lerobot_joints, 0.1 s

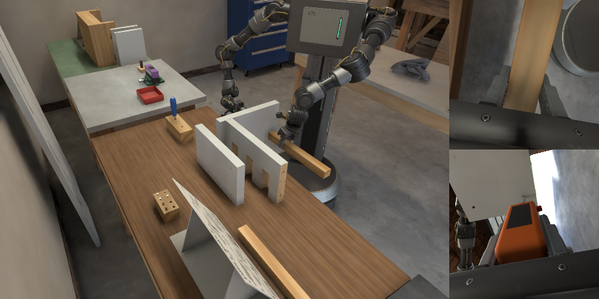R joints 5 53 -76 77 39 51 138, 352 -291 29, 55 84 0, 2 -1 -100, 42. L joints 76 -5 -121 58 -46 17 38, 516 -34 32, -16 -26 -95, -85 53 0, 38. Torso joints 808. Base. Camera 1802 258 937, -73 -35 -59, -43 90 -1
{"right_j1.pos": 5.0, "right_j2.pos": 52.7, "right_j3.pos": -75.8, "right_j4.pos": 76.8, "right_j5.pos": 38.6, "right_j6.pos": 50.5, "right_j7.pos": 138.3, "right_grip.pos": 38, "left_j1.pos": 76.4, "left_j2.pos": -5.1, "left_j3.pos": -121.3, "left_j4.pos": 58.1, "left_j5.pos": -46.5, "left_j6.pos": 17.2, "left_j7.pos": 38.0, "left_grip.pos": 34, "t1.pos": 807.8, "forward.pos": 0.0, "left.pos": 0.0, "turn_left.pos": 0.0}

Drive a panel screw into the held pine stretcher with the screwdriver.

{"right_j1.pos": 6.5, "right_j2.pos": 52.5, "right_j3.pos": -76.9, "right_j4.pos": 78.7, "right_j5.pos": 36.9, "right_j6.pos": 47.9, "right_j7.pos": 137.8, "right_grip.pos": 29, "left_j1.pos": 75.8, "left_j2.pos": -5.2, "left_j3.pos": -120.4, "left_j4.pos": 59.2, "left_j5.pos": -45.2, "left_j6.pos": 16.7, "left_j7.pos": 38.1, "left_grip.pos": 25, "t1.pos": 808.0, "forward.pos": 0.1, "left.pos": 0.0, "turn_left.pos": 0.0}
